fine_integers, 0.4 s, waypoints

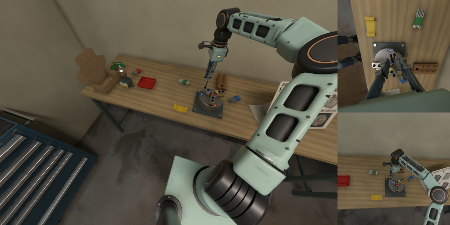R 600 99 1062, 0 -1 -100, 96 28 0, 30. Base. Camera -13 156 1516, 52 17 -84, 31 -95 0
60000,9877,106172,18845,25035,-56,2999,0,0,0

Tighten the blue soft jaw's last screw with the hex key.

60006,9892,105017,19063,24876,-77,0,9,-13,-1
